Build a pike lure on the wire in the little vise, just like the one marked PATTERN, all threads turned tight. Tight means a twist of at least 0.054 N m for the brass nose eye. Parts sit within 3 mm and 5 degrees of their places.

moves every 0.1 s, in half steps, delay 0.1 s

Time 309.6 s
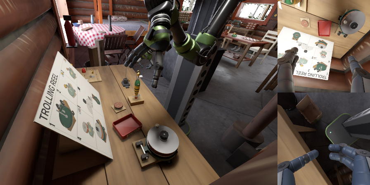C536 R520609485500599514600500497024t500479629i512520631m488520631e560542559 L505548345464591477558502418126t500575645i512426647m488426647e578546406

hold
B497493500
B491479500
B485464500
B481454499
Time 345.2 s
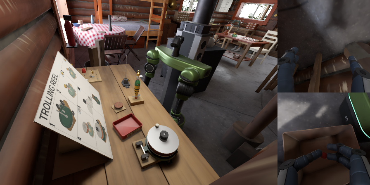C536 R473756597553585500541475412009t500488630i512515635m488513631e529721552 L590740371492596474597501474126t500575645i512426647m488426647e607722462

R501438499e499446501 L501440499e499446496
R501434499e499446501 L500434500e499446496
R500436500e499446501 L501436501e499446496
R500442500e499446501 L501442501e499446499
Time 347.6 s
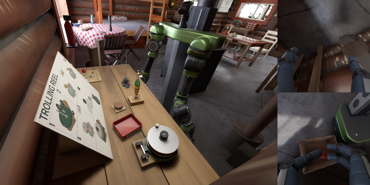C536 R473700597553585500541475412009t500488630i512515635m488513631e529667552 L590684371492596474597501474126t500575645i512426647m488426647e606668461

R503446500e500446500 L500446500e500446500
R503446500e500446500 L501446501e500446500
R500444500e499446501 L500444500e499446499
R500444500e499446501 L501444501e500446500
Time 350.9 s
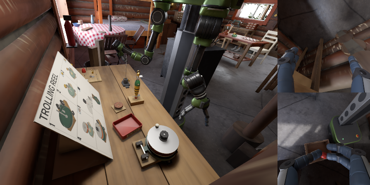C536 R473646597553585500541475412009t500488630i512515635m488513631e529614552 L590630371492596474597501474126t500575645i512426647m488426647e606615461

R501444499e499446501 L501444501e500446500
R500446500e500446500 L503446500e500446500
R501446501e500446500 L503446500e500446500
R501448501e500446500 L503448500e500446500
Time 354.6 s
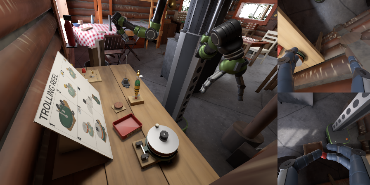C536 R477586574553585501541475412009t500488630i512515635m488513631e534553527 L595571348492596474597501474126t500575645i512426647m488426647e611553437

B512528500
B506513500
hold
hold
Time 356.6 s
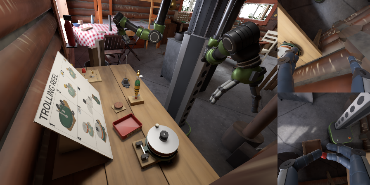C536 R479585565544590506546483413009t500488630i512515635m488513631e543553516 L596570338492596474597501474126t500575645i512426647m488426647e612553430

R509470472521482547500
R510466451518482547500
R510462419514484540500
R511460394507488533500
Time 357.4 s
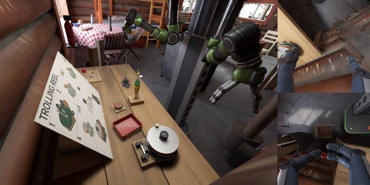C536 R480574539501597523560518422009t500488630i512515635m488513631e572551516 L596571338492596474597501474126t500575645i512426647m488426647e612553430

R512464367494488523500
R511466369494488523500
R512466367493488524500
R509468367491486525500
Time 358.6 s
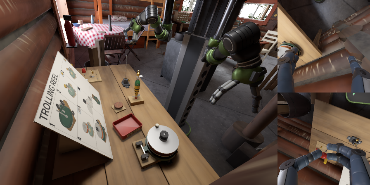C536 R484557472454589500567535434009t500488630i512515635m488513631e556552529 L596571338492596474597501474126t500575645i512426647m488426647e612553430

R511482369469472528500
R509486373466470528500
R508490383464470527500
R506494395466470522500
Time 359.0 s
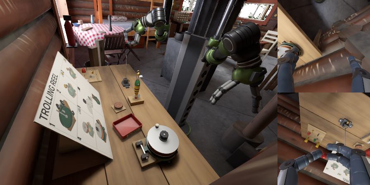C536 R485554449442578478571535439009t500488630i512515635m488513631e552553526 L596571338492596474597501474126t500575645i512426647m488426647e612553430

R506506415470474518500
R505518434474478514500
R503526458483486508500
R502528479490492504500
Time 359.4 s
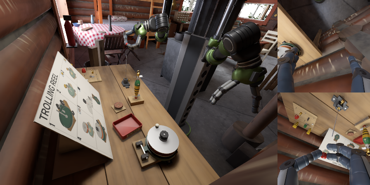C536 R486554436439568459575534443009t500488630i512515635m488513631e552553527 L596571338492596474597501474126t500575645i512426647m488426647e612553430

R500520494
hold
hold
hold
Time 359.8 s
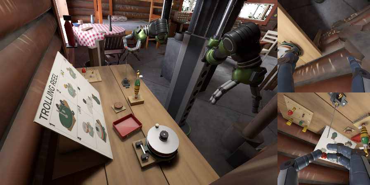C536 R486558433439565454576533444009t500488630i512515635m488513631e552552529 L596571338492596474597501474126t500575645i512426647m488426647e612553430

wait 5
R503498503
hold
hold
R501504507
R501510510
R501516510
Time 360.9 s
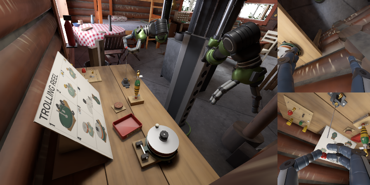C536 R486558433439565454576533444009t500488630i512515635m488513631e552552530 L596571338492596474597501474126t500575645i512426647m488426647e612553430

R501522507
R501524504
R503522503
R503514503
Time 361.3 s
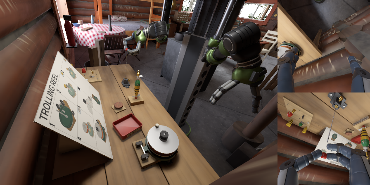C536 R486562434439565454576533444009t500488630i512515635m488513631e553552532 L596571338492596474597501474126t500575645i512426647m488426647e612553430

hold
R501502501
hold
hold
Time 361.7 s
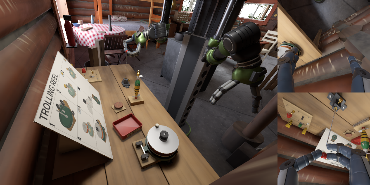C536 R486564434439565454576533444009t500488630i512515635m488513631e553552532 L596571338492596474597501474126t500575645i512426647m488426647e612553430

hold
R500502503
R499508501
R499512501
R500514500
R501514501
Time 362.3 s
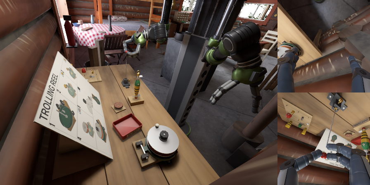C536 R486565434439565454576533444009t500488630i512515635m488513631e553552532 L596571338492596474597501474126t500575645i512426647m488426647e612553430

R501512501
hold
hold
hold
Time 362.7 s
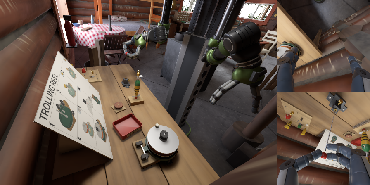C536 R486567434439565454576533444009t500488630i512515635m488513631e553552532 L596571338492596474597501474126t500575645i512426647m488426647e612553430

hold
R503502503
R503504503
R503506503
R501506501
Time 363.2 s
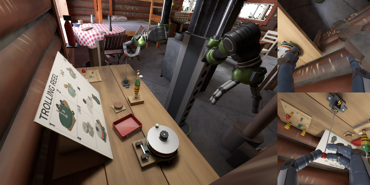C536 R486568434439565454576533444009t500488630i512515635m488513631e553552533 L596571338492596474597501474126t500575645i512426647m488426647e612553430

R501508501
R501508501
R500508503
R500508503
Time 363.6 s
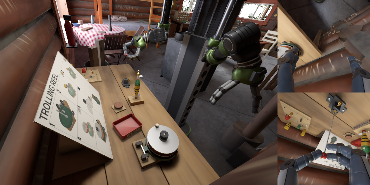C536 R486569434439565454576533444009t500488630i512515635m488513631e553552533 L596571338492596474597501474126t500575645i512426647m488426647e612553430

R500506503
R501506501
R501506501
hold
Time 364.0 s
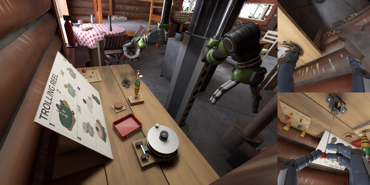C536 R486570434439565454576533444009t500488630i512515635m488513631e553552533 L596571338492596474597501474126t500575645i512426647m488426647e612553430

hold
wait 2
R501506501
R501514501
R501524501
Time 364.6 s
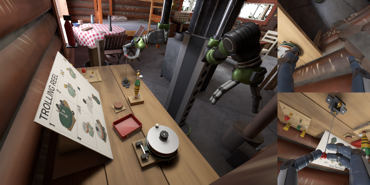C536 R486571434439565454576533444009t500488630i512515635m488513631e553552533 L596571338492596474597501474126t500575645i512426647m488426647e612553430

R501534501
R503546503
R503558503
R501564504
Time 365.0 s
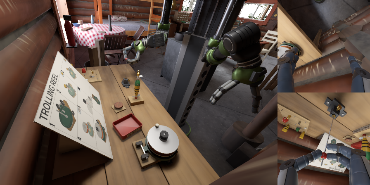C536 R486577434439565454576533444009t500488630i512515635m488513631e553551534 L596571338492596474597501474126t500575645i512426647m488426647e612553430

R500566503
R501566501
R501564501
R501564501
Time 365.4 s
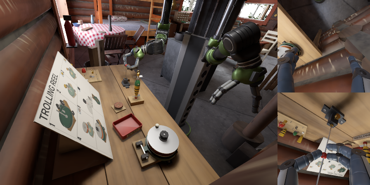C536 R486587434439565454576533444009t500488630i512515635m488513631e553551534 L596571338492596474597501474126t500575645i512426647m488426647e612553430

R501560501
R501550501
R501536501
R501520501
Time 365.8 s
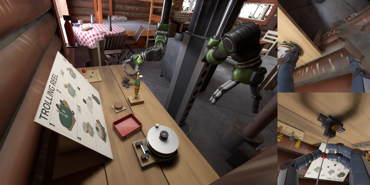C536 R486598434439564454576533444009t500488630i512515635m488513631e553552532 L596571338492596474597501474126t500575645i512426647m488426647e612553430

hold
hold
hold
Ri500498501
Ri500505502
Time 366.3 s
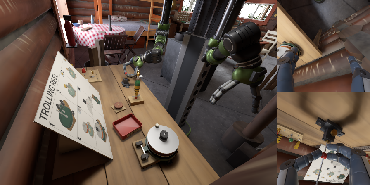C536 R486600434439565454576533444009t500488630i512515636m488513631e553552532 L596571338492596474597501474126t500575645i512426647m488426647e612553430

hold
Ri500505502
Ri500505502
Ri500505502
Ri500506502
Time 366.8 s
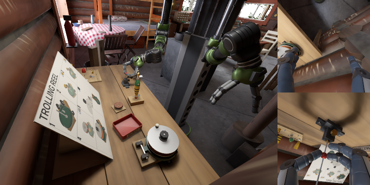C536 R486600434439565454576533444012t500488630i512521638m488513631e553552532 L596571338492596474597501474126t500575645i512426647m488426647e612553430

Ri500506502
Ri500506502
hold
hold
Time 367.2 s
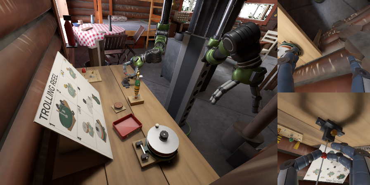C536 R486600434439565454576533444016t500488630i512528641m488513631e553552532 L596571338492596474597501474126t500575645i512426647m488426647e612553430

Ri500506501
Ri500506501
Ri500506501
Ri500505501
Ri500504501
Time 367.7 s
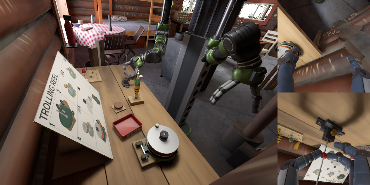C536 R486600434439565454576533444019t500488630i512534642m488513631e553552532 L596571338492596474597501474126t500575645i512426647m488426647e612553430

hold
Ri500503501
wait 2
R501500501
R501504501
R501508501
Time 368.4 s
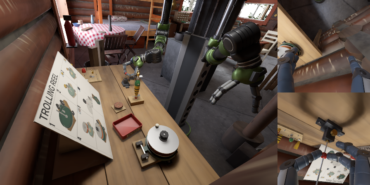C536 R486600434439565454576533444021t500488630i512539643m488513631e553552532 L596571338492596474597501474126t500575645i512426647m488426647e612553430

R501510501
R500512503
R500514503
R500514503
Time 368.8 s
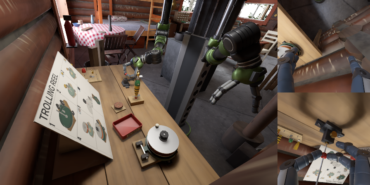C536 R486602434439565454576533444021t500488630i512539643m488513631e553552532 L596571338492596474597501474126t500575645i512426647m488426647e612553430

R501512501
R501512501
R501514501
R501514501
